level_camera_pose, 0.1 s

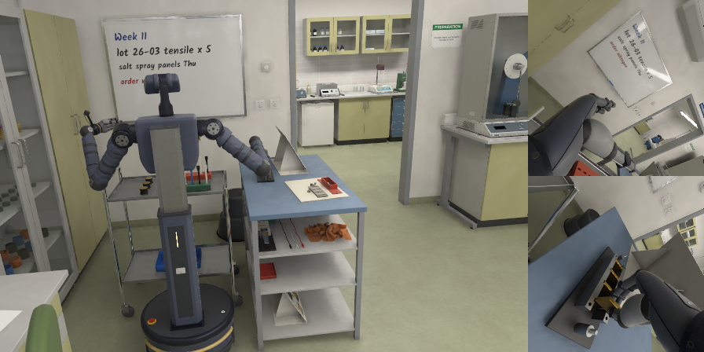R -25 722 2435, 37 93 2, -6 1 100, 4, tips 15 35 124, 24 54 125, 6 54 125, -10 43 56, -22 42 51. L -895 382 2374, 86 -8 50, 50 -4 -87, 96, tips 15 12 123, 21 -106 124, 4 -106 125, -13 -107 122, -28 -104 102. Base. Camera 1661, -1 31 95, 100 4 0
R494681859537593502494501600004t500500500i500500500m500500500r500500500l500500500 L276595843586492550550496413096t500500500i500500500m500500500r500500500l500500500 B500500500

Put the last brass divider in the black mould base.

R494682859537593502494501600000t501510497i498494498m499495498
